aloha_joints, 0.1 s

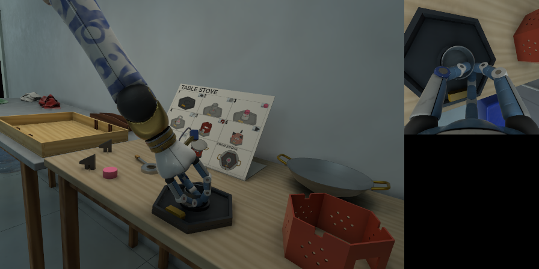R joints 39 48 -18 101 107 8 -18, 423 -501 41, 30 -48 -82, -71 -69 15, 3, tips 0 -11 147, 7 6 146, -7 5 146. Torso joints 535. Base. Camera -41 -653 312, 92 32 -24, 35 -93 10
[0.683, 0.842, -0.319, 1.756, 1.861, 0.135, -0.323, 0.02, 0.000, -0.011, 0.147, 0.007, 0.006, 0.146, -0.007, 0.005, 0.146, 0.535, 0.000, 0.000, 0.000]

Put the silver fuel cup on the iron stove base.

[0.683, 0.842, -0.319, 1.755, 1.860, 0.134, -0.322, 0.04, 0.000, -0.013, 0.147, 0.009, 0.007, 0.146, -0.009, 0.005, 0.146, 0.535, 0.000, 0.000, 0.000]
